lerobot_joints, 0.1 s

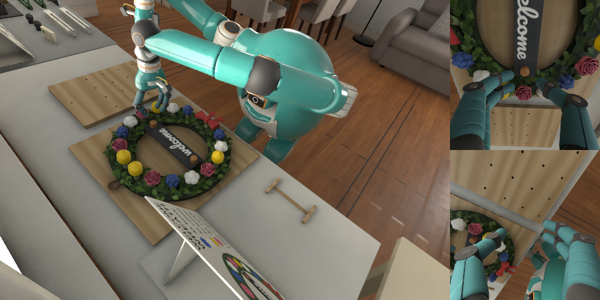R joints 116 110 -52 119 -61 107 13, 385 -357 957, 0 1 -100, -85 -52 0, 60, tips 0 -39 145, 12 38 146, -12 38 146. L joints 147 14 -90 54 -64 90 71, 509 -162 886, -1 1 -100, 100 2 -1, 35, tips 0 27 145, 12 -26 146, -12 -25 146. Torso joints 294. Base. Camera 855 368 1413, -57 -37 -74, -68 71 16
{"right_j1.pos": 115.7, "right_j2.pos": 109.7, "right_j3.pos": -52.4, "right_j4.pos": 119.2, "right_j5.pos": -61.2, "right_j6.pos": 106.8, "right_j7.pos": 13.0, "right_grip.pos": 48, "right_thumb_x.pos": 0.0, "right_thumb_y.pos": -39.2, "right_thumb_z.pos": 145.4, "right_index_x.pos": 11.5, "right_index_y.pos": 37.5, "right_index_z.pos": 146.2, "right_middle_x.pos": -11.5, "right_middle_y.pos": 38.4, "right_middle_z.pos": 146.3, "left_j1.pos": 146.5, "left_j2.pos": 13.8, "left_j3.pos": -90.0, "left_j4.pos": 54.0, "left_j5.pos": -63.6, "left_j6.pos": 89.9, "left_j7.pos": 70.7, "left_grip.pos": 28, "left_thumb_x.pos": 0.0, "left_thumb_y.pos": 26.7, "left_thumb_z.pos": 145.1, "left_index_x.pos": 11.5, "left_index_y.pos": -25.8, "left_index_z.pos": 146.4, "left_middle_x.pos": -11.5, "left_middle_y.pos": -24.8, "left_middle_z.pos": 146.2, "t1.pos": 294.2, "forward.pos": 0.0, "left.pos": 0.0, "turn_left.pos": 0.0}

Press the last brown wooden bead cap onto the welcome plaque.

{"right_j1.pos": 115.7, "right_j2.pos": 109.7, "right_j3.pos": -52.4, "right_j4.pos": 119.2, "right_j5.pos": -61.2, "right_j6.pos": 106.8, "right_j7.pos": 13.0, "right_grip.pos": 48, "right_thumb_x.pos": 0.0, "right_thumb_y.pos": -38.6, "right_thumb_z.pos": 145.2, "right_index_x.pos": 11.5, "right_index_y.pos": 37.9, "right_index_z.pos": 146.2, "right_middle_x.pos": -11.5, "right_middle_y.pos": 38.7, "right_middle_z.pos": 146.4, "left_j1.pos": 148.9, "left_j2.pos": 21.6, "left_j3.pos": -88.5, "left_j4.pos": 63.9, "left_j5.pos": -62.2, "left_j6.pos": 91.4, "left_j7.pos": 73.8, "left_grip.pos": 31, "left_thumb_x.pos": 0.0, "left_thumb_y.pos": 28.8, "left_thumb_z.pos": 145.2, "left_index_x.pos": 11.5, "left_index_y.pos": -27.0, "left_index_z.pos": 146.3, "left_middle_x.pos": -11.5, "left_middle_y.pos": -27.5, "left_middle_z.pos": 146.7, "t1.pos": 294.3, "forward.pos": 0.1, "left.pos": 0.0, "turn_left.pos": 0.0}
